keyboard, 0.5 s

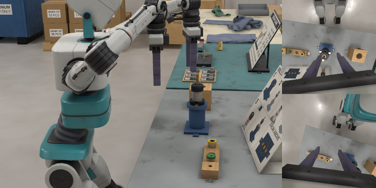R 40 506 1576, 0 100 0, 2 0 100, 76. L 187 537 1822, 0 100 0, -11 0 99, 65. Base. Camera 805, -1 34 94, 100 3 0

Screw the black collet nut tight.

L> a54 r14 w65 q18
